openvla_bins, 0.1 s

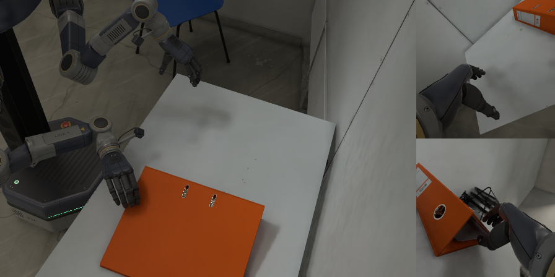R -204 166 1067, 28 96 7, 35 -3 -94, 38, tips 15 20 124, 21 73 125, 4 73 125, -12 74 122, -28 76 109. L -95 -196 1249, -6 64 77, -93 -32 19, 96, tips 15 12 123, 21 -106 124, 4 -106 125, -13 -107 122, -28 -104 102. Camera 987, 6 -64 -77

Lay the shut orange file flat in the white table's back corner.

132 131 126 128 128 128 89 128 130 128 128 125 128 128 125 128 128 123 128 128 124 128 128 128 128 128 128 128 255 128 128 128 128 128 128 128 128 128 128 128 128 128 128 128
